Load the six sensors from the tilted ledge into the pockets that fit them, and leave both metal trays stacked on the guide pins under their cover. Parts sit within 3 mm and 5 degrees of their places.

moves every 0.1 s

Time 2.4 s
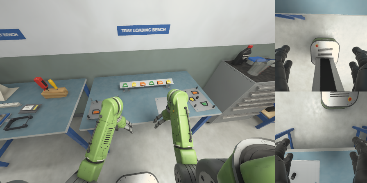C546 R547652326500600500401500487126t518426647i518574647m482574647r482426647e549617254 L473652313500600500599500513126t518574647i518426647m482426647r482574647e454616243

R500499499 L500499499
B501498501
B505491502
B509483504
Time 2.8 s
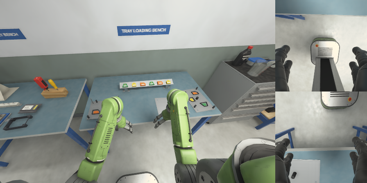C546 R548652327500600500401500487126t518426647i518574647m482574647r482426647e550617255 L474652313501600500599499513126t518574647i518426647m482426647r482574647e455616244

B514474506
B518466507
B523458509
B526452511
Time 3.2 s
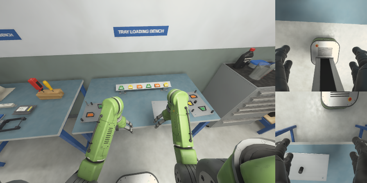C546 R548652326500600500401500487126t518426647i518574647m482574647r482426647e550617255 L474652313500600500599500513126t518574647i518426647m482426647r482574647e455616244

B528447512
B530443512
R500500499 L500500499 B532440513
B534439514
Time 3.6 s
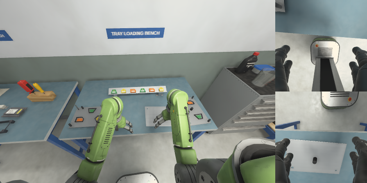C546 R548652326500600500401500487126t518426647i518574647m482574647r482426647e549617255 L473652313500600500599500513126t518574647i518426647m482426647r482574647e454616243

B534439514
B533439514
B531442513
B530445512
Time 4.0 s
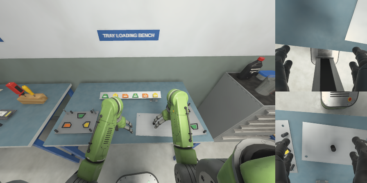C546 R547653326500600500401500486126t518426647i518574647m482574647r482426647e546617252 L473652313500600500599500513126t518574647i518426647m482426647r482574647e451616241

B527450511
B524456510
B520463508
B516470507
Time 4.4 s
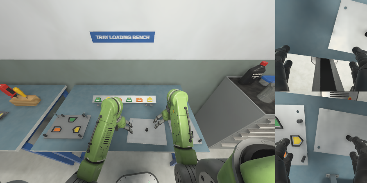C546 R547653326500600500401500486126t518426647i518574647m482574647r482426647e548617253 L472652312500600500599500513126t518574647i518426647m482426647r482574647e453616242

B511478505
B507487503
hold
hold
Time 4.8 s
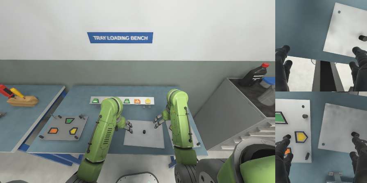C546 R547653326500600500401499486126t518426647i518574647m482574647r482426647e548617253 L472652312500600500599500513126t518574647i518426647m482426647r482574647e452616242

hold
hold
hold
hold
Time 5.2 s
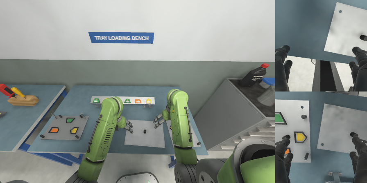C546 R548652326500600500401500487126t518426647i518574647m482574647r482426647e550617255 L473652313500600500599500513126t518574647i518426647m482426647r482574647e455616243

hold
hold
hold
R499499508 L502497505501497500500t500499500i500501500m500501500r500499500
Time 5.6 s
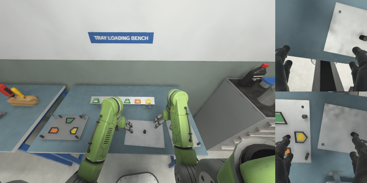C546 R547652326500600500401500487126t518426647i518574647m482574647r482426647e549617254 L473652313500600500599500513126t518574647i518426647m482426647r482574647e454616243

R500499518 L507495513502493500500t500493500i500507500m500507500r500493500
R500500525 L514494522503489500500t500488500i500512500m500512500r500488500
R502500528 L520495528504485499500t500489500i500511500m500511500r500489500
R508500527500502500500 L526495535506479498500t500491500i500511500m500511500r500489500
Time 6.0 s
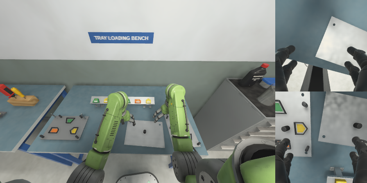C546 R548653337500600499401500487126t518426647i518574647m482574647r482426647e549617264 L480650323500600504595499532107t518562647i518438647m482438647r482562647e457617251

R517499523501505500500 L531496540508475498500t500494500i500511500m500511500r500489500e517506532
R530498517501509500500 L535497542509471497500t500495500i500511500m500511500r500489500
R541498510501512500500e511495512 L538499543510468495500t500495500i500511500m500511500r500489500e521504531
R550499500501515500500 L539500544511467494500t500493500i500511500m500511500r500489500
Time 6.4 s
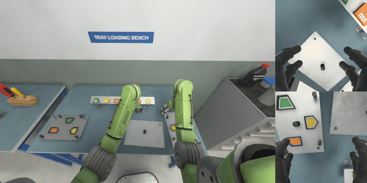C546 R562652344499600499400499501126t518426647i518574647m482574647r482426647e552615272 L494649342499599516572489568087t518555647i518451647m482451647r482549647e465618266

R555499492501516500500 L539502543511468493500t500492500i500511500m500511500r500489500
R559499484501517499500 L538503543511468491500t500492500i500512500m500512500r500488500
R559499479500518499500 L537504543511469490500t500492500i500512500m500512500r500488500
R555499476500518499500 L534505540510473490500t500491500i500506500m500506500r500494500
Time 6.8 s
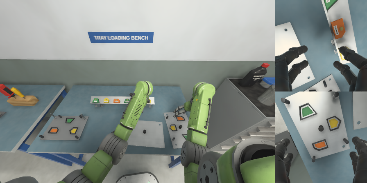C546 R587652338499600500404499527126t518426647i518574647m482574647r482426647e558615271 L510651362499596529533473591063t518544647i518465647m482465647r482535647e475619279

R551499474500517499500 L531506536509477491500t500491500i500505500m500505500r500495500
R543499474500515499500 L526507530508481492500t500490500i500504500m500504500r500496500
R534499477499512499500 L520507525507485493500t500497499i500506499m500506499r500494499
R518499486499506499500 L514508518505489495500t500488498i500521495m500521495r500479495
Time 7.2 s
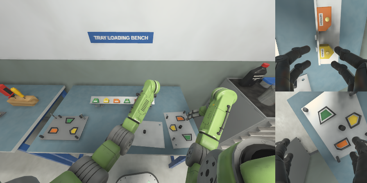C546 R604652329499600500411499545126t518426647i518574647m482574647r482426647e563616268 L520654375499593537506463593048t518535646i518471646m482471646r482529646e482616286

L508508512503493496500t500496500i500501500m500501500r500499500
R499498499500500499500 L503505506502497497500t500491499i500508498m500508498r500492498
Lt500501501i500490502m500490502r500510502
hold
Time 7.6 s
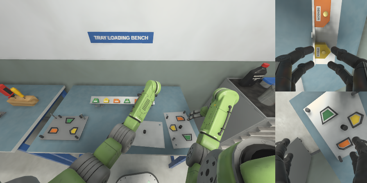C546 R605652328500600500411500546126t518426647i518574647m482574647r482426647e564615268 L522656378500592539500461592037t518528646i518475646m482475646r482525646e483615288

L499499498501500500500
hold
hold
hold
R498499499
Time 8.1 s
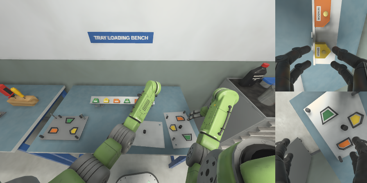C546 R604652328500600500411500546126t518426647i518574647m482574647r482426647e564615268 L522656378500592540500460592044t518530647i518470647m482470647r482530647e483615288

R498498498 L498499498
hold
L498499498
hold
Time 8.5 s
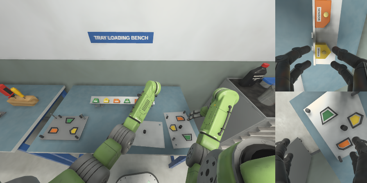C546 R604652328500600500411500546126t518426647i518574647m482574647r482426647e564615268 L522656377500592540500460592044t518530647i518470647m482470647r482530647e483616288

hold
L500505501t500498500i500501500m500501500r500498500
L501511504t500494499i500508499m500508499r500492499
L500513504t500498500i500502500m500502500r500498500
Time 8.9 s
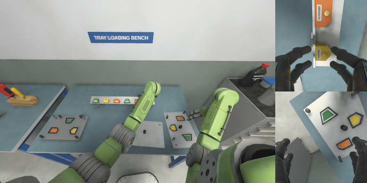C546 R604652328500600500411500546126t518426647i518574647m482574647r482426647e564615268 L522659379500592539500461592037t518526646i518473646m482473646r482526646e483616288

L499510504t500496499i500506499m500506499r500494499
L499509502t500501500i500499500m500499500r500501500
L499505502t500498500i500502500m500502500r500498500
L499504501500500500500t500496501i500504501m500504501r500496501
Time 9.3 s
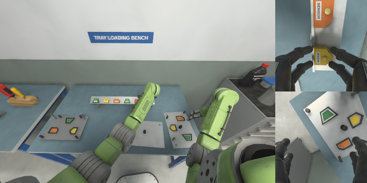C546 R604652328500600500411500546126t518426647i518574647m482574647r482426647e564615268 L522663380500592539500461592034t518525646i518475646m482475646r482525646e483616289

Li500504501m500504501r500496501
Lt500495500i500504500m500504500r500496500
Lt500497499i500504499m500504499r500496499
L499500499t500492497i500513496m500513496r500487496
Lt500486495i500521492m500521492r500479492
L499498499t500484494i500523491m500523491r500476491
